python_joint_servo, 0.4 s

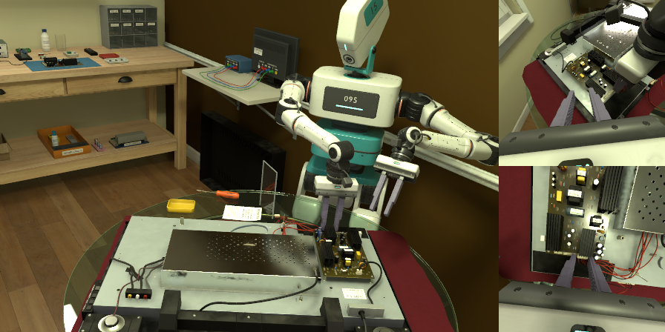R joints 88 -8 -96 45 -88 83 32, 559 49 104, 3 1 -100, 36 -93 0, 30. L joints 69 56 -68 123 50 -73 -128, 543 191 195, 65 -16 -74, -24 -97 0, 35. Torso joints 295. Base. Camera 1865 216 888, -86 -30 -42, -36 93 6
right.servo_j([1.543, -0.136, -1.676, 0.789, -1.542, 1.454, 0.564])
right.gripper.move(0.030)
left.servo_j([1.200, 0.982, -1.182, 2.150, 0.872, -1.274, -2.227])
left.gripper.move(0.035)
torso.move(0.295)
base.move(0.000, 0.000, 0.000)

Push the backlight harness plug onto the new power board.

right.servo_j([1.566, -0.116, -1.667, 0.834, -1.534, 1.471, 0.587])
right.gripper.move(0.027)
left.servo_j([1.200, 0.982, -1.182, 2.151, 0.871, -1.275, -2.226])
